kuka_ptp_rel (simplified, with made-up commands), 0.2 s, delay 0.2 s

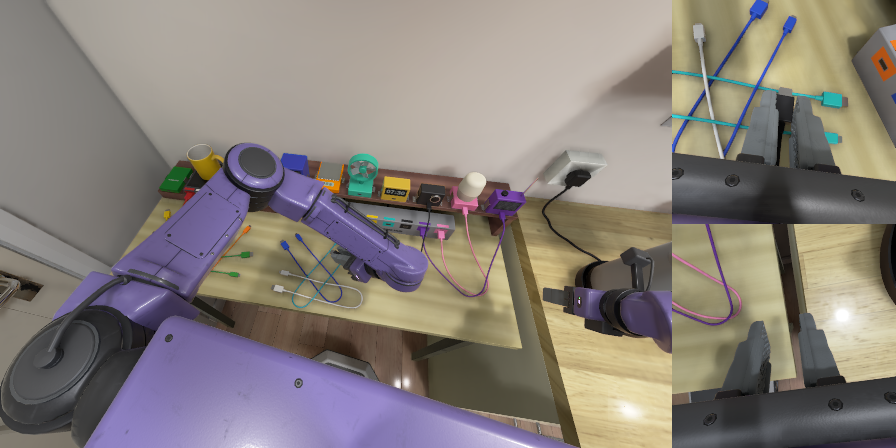R joints 55 109 109 136 59 57 14, 401 -388 148, 43 5 -90, 12 -99 0, 28. L joints 87 3 61 98 16 143 112, 404 91 68, 27 72 -65, 94 -35 0, 16. Torso joints 827. Base. Head 16 57. Camera 117 19 680, 52 15 -84, 28 -96 0

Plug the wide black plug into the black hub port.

R: GRIP(28.6)
L: PTP_REL {A1 2.60, A2 -1.52, A3 0.79, A4 1.00, A5 -0.52, A6 -2.62, A7 -3.75}
L: GRIP(0.2)
